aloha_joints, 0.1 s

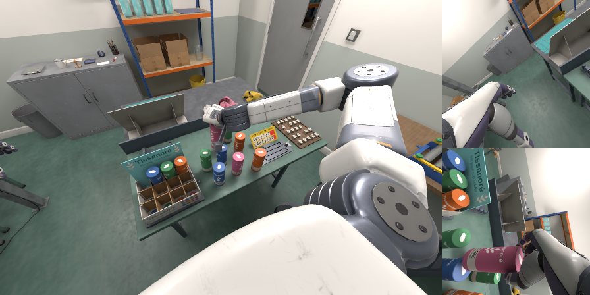R joints 101 66 -116 128 24 -60 46, 547 -287 313, 40 -44 -81, 85 51 14, 35, tips 15 13 125, 15 80 125, 6 45 63, -10 42 56, -22 42 51. L joints 84 51 -77 68 -107 61 -162, 713 396 350, 0 0 -100, -100 0 0, 96, tips 15 12 123, 21 -106 124, 4 -106 125, -13 -107 122, -28 -104 102. Torso joints 830. Base. Camera 116 -41 737, 55 -35 -76, -53 -85 0
[1.470, 0.896, -1.346, 1.186, -1.874, 1.064, -2.826, 1.00, 0.015, 0.012, 0.123, 0.021, -0.106, 0.124, 0.004, -0.106, 0.125, -0.013, -0.107, 0.122, -0.028, -0.104, 0.102, 1.770, 1.153, -2.033, 2.234, 0.426, -1.056, 0.795, 0.37, 0.015, 0.013, 0.125, 0.015, 0.080, 0.125, 0.006, 0.045, 0.063, -0.010, 0.042, 0.056, -0.022, 0.042, 0.051, 0.830, 0.000, 0.000, 0.000]

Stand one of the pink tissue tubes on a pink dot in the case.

[1.465, 0.898, -1.347, 1.187, -1.875, 1.057, -2.825, 1.00, 0.015, 0.012, 0.123, 0.021, -0.106, 0.124, 0.004, -0.106, 0.125, -0.013, -0.107, 0.122, -0.028, -0.104, 0.102, 1.754, 1.029, -2.039, 2.318, 0.390, -1.183, 0.907, 0.21, 0.015, 0.025, 0.123, 0.016, 0.069, 0.124, 0.006, 0.045, 0.063, -0.010, 0.042, 0.056, -0.022, 0.042, 0.051, 0.833, 0.000, 0.000, 0.000]
